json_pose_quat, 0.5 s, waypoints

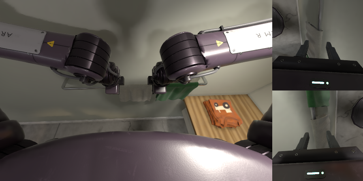R 399 -94 851, 42 0 -91, -91 0 -42, 50. L 398 94 851, 42 0 -91, 91 0 42, 50. Base. Head 0 58. Camera 125 -1 1236, 53 0 -85, 0 -100 0
{"right": {"position": [0.399, -0.094, 0.851], "rotation": [0.153, -0.690, 0.690, -0.154], "gripper": 0.050}, "left": {"position": [0.398, 0.094, 0.851], "rotation": [0.153, 0.691, 0.690, 0.152], "gripper": 0.050}, "base": [0.000, 0.000, 0.000], "head": [0.000, 1.012]}

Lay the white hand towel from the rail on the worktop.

{"right": {"position": [0.450, -0.097, 0.812], "rotation": [0.056, -0.716, 0.693, -0.056]}, "left": {"position": [0.442, 0.091, 0.810], "rotation": [0.057, 0.694, 0.716, 0.057]}}
